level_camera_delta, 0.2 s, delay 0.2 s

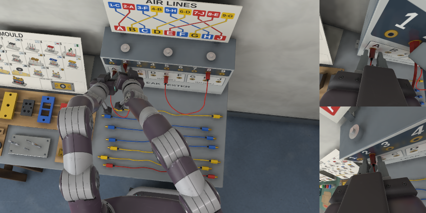R -137 1234 503, -24 62 75, 89 45 -8, 27. L -197 1316 511, 23 68 70, 97 -21 -12, 27. Base. Camera 1487, 0 96 28, 100 0 0

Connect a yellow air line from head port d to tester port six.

R498493410500502499500 L489472411500498501500 B500500500
